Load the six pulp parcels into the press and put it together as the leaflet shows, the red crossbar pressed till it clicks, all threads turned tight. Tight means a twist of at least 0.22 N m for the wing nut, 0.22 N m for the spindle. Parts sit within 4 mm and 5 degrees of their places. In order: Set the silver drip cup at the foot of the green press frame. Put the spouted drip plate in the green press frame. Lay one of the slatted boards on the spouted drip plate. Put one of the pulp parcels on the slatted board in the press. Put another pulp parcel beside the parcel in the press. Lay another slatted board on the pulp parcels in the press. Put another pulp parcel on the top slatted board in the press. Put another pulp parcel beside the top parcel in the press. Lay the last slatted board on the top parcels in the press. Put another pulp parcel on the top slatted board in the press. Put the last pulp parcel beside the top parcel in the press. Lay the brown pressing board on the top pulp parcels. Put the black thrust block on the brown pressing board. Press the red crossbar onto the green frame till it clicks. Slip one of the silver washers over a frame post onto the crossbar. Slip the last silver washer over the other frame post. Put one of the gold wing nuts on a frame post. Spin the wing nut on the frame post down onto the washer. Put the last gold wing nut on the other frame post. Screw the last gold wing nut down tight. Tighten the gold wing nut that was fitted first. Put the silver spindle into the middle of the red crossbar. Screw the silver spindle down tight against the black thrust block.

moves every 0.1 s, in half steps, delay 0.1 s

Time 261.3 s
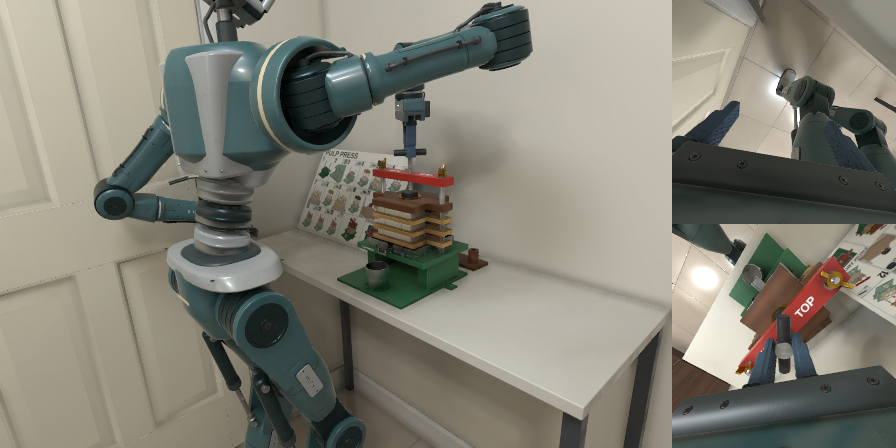C517 R541542509500600500505500600021e567487439 L425635540504599490583492445110e363557507

R500500500500598498500
R500500500500596498500e496482500
R500500500500596498500
R500500500498596498500
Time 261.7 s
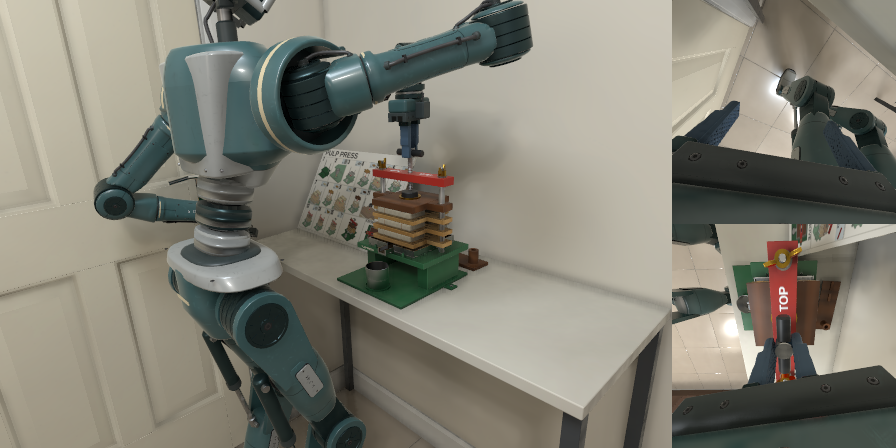C517 R541542510499600500570500572021e566485439 L425635540504599490583492445110e363556507

R500500500498596498500
R500500500498594498500e496484500
R500500500500586498500
R500500498500572498500
